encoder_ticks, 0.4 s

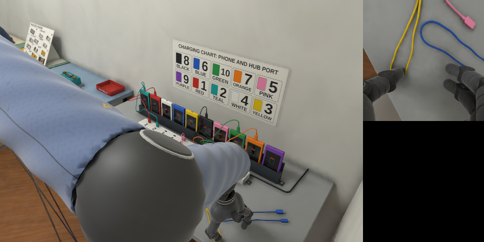R joints 49 86 -84 107 -45 -19 118, 534 -667 882, 21 -6 -98, 95 -24 22, 71, tips 0 -46 176, 15 47 178, -15 47 178. Torso joints 913. Base. Camera 39 -950 1661, 58 61 -54, 73 -69 1
2604,3027,1089,3271,1535,1828,3395,71,0,-46,176,15,47,178,-15,47,178,913,0,0,2048

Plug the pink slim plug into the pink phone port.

2590,3047,1086,3253,1564,1850,3362,74,0,-50,176,15,47,178,-15,47,178,912,0,0,2048
